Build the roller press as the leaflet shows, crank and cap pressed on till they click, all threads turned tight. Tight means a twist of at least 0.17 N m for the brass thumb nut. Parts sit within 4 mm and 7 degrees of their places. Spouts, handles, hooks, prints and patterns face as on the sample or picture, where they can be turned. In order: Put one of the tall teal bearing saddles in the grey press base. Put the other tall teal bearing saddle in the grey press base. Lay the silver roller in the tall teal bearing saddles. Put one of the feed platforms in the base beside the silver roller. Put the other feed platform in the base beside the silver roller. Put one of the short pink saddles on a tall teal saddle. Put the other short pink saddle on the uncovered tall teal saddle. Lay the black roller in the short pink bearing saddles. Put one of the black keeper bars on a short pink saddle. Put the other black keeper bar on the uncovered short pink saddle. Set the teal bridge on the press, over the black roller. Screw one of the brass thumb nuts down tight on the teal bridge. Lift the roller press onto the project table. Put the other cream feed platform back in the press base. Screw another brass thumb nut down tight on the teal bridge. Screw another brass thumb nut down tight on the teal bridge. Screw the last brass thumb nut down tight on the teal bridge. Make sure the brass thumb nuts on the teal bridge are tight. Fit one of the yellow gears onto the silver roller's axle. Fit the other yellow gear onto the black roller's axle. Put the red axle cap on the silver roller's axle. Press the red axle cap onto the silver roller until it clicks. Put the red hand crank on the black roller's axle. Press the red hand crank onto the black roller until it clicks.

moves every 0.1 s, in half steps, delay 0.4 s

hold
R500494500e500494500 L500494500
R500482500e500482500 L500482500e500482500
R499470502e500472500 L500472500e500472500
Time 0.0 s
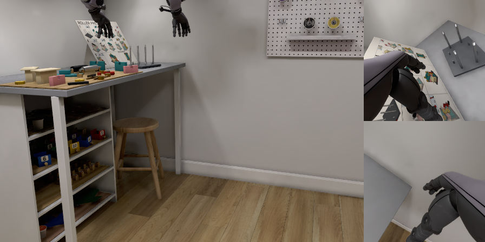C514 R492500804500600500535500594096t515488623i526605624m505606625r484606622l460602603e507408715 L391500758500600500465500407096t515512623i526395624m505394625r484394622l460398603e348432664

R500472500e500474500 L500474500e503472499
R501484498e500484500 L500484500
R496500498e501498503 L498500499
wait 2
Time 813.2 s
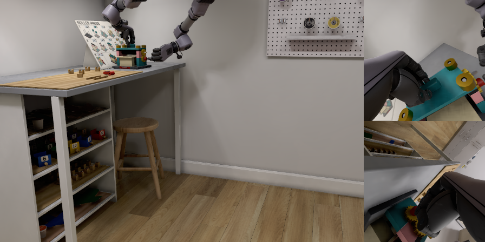C514 R452530756403511520486541410000t527541581i520548624m505543574r489540566l473538560e529449725 L424513770511597523459526413011t515466624i522441625m505440625r489460563l473462557e449450675

Rt498501499i500501500 L505518494t506462480i498522490r500499498l500499498
Rt499501499
Rt499501499i500501500 Li498521491r500499498l500499498
hold
Rt500501499i500502501
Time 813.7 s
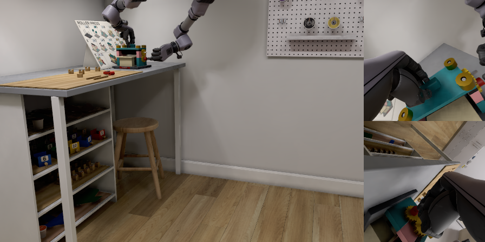C514 R452530757403511520486541410000t523542581i520547625m505543574r489540566l473538560e529449725 L424513770511597524459526413010t515465624i522440625m505440625r488459558l473462554e449450674

Rt500501499 L505518494r500499499l500499499
R497500501 L505522494
R492498503i500502501 L506524492
R488496505t499501500i500501500 L507528490
R491498505 L508532488
R488496507 L508534488
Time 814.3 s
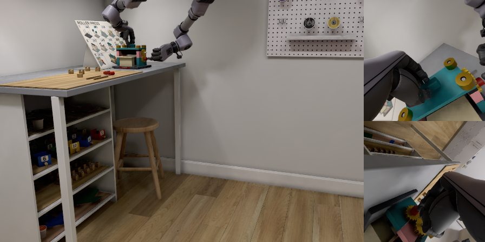C514 R452530757403511520486541410000t522543580i520546624m505543574r489540566l473538560e529449725 L424513770511596524459526413010t515465624i522440625m505440625r488457556l472460551e449451674

R485494508i500502501
R485494508 L510534489
R483494507 L511536487
Ri500503501 L512536486
hold
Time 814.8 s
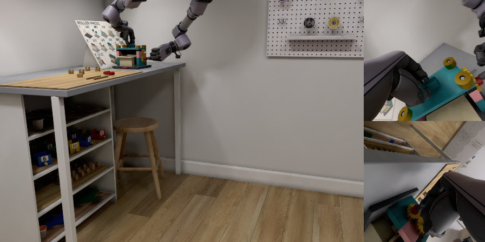C514 R450530757403512520486541410000t521544580i520545624m505543574r489540566l473538560e527448727 L424513769510596525459527413010t514463623i522439626m505438625r488457555l472460551e449451673

hold
R505496494 L514536485
R526498484i500504501
R545502476 L514536485
R555504474i500501500 Lt505474488i498519493m500517492
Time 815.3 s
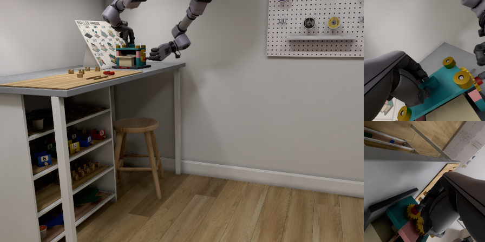C514 R450530758403512520487540410000t521544580i520546624m505543574r489540566l473538560e527448727 L423513770510596525459527413010t513462622i522438626m505437626r488457555l472460551e449451674

R543502477i500502501 L512534486t502491497i499507498m500506498
R530500484i500502501 L511532487t500501500i500499500m500501500
L512526490m500501500
R508500497i500499500 L511520492t500504501m500502499
Ri500499500 L511516492i500502499m500502499
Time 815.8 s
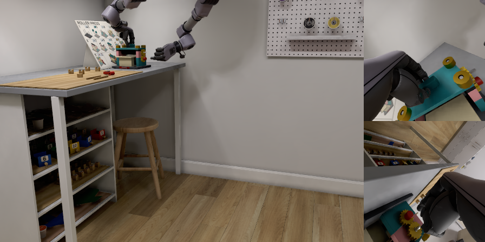C514 R457530754403511520486541410000t521544580i520546624m505543574r489540566l473538560e534451719 L423514770510596525459527413010t513462622i522437626m505436626r488457555l472460551e449451673

Lt501507502i500500499m500500498
L510514494t502514504i500496499m500496499r500501503l500501502
L510510494t504522505i501493499m500493499r500501505l501502505
L508492493t505529505i501491499m500490499r500501505l501502506
L509474487t505530504i500495500m500495500r500501506l500501505
